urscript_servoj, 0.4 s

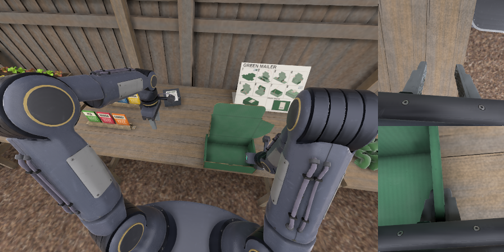R joints -32 38 -53 133 -47 -20 39, 426 -260 43, 50 0 -86, 1 -100 0, 9. L joints -21 21 -19 95 -14 67 -81, 457 220 208, 0 0 -100, -100 0 0, 44. Torso joints 492. Base. Head 8 50. Camera 49 7 701, 64 9 -77, 14 -99 0
servoj([-0.5598, 0.6561, -0.9198, 2.3290, -0.8157, -0.3490, 0.6753]) # right
rq_move(235) # right
servoj([-0.3688, 0.3639, -0.3326, 1.6621, -0.2497, 1.1640, -1.4153]) # left
rq_move(154) # left
set_torso([0.492])
set_base([0.000, 0.000, 0.0000])
set_head([0.1378, 0.8729])

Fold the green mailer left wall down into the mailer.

servoj([-0.5603, 0.6553, -0.9183, 2.3289, -0.8152, -0.3489, 0.6769]) # right
rq_move(255) # right
servoj([-0.3663, 0.3648, -0.3329, 1.6609, -0.2483, 1.1636, -1.4182]) # left
set_base([0.019, 0.066, -0.0001])
